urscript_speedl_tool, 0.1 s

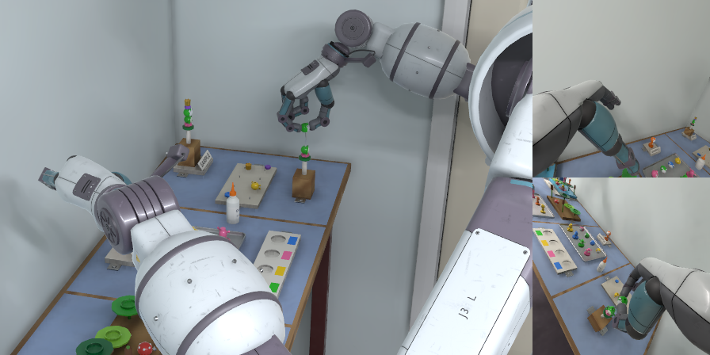R 97 801 1831, 0 100 0, -97 0 -26, 6, tips 25 38 133, 27 74 135, 9 56 78. L -232 633 1187, 6 63 77, 90 29 -31, 119, tips 21 13 152, 30 -130 154, 6 -130 154. Base. Camera 1762, 1 45 89, 100 -2 0

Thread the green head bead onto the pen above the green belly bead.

speedl(in_tool([0.000, 0.000, 0.000, 0.00, 0.00, 0.00]), a=5) # right
rq_move(255) # right
set_thumb([0.000, 0.000, 0.000]) # right
set_index([0.000, 0.000, 0.000]) # right
set_middle([0.000, 0.000, 0.000]) # right
speedl(in_tool([0.000, 0.000, 0.000, 0.00, 0.00, 0.00]), a=5) # left
rq_move(0) # left
set_thumb([0.000, 0.000, 0.000]) # left
set_index([0.000, 0.000, 0.000]) # left
set_middle([0.000, 0.000, 0.000]) # left
set_base([0.000, 0.000, 0.00])
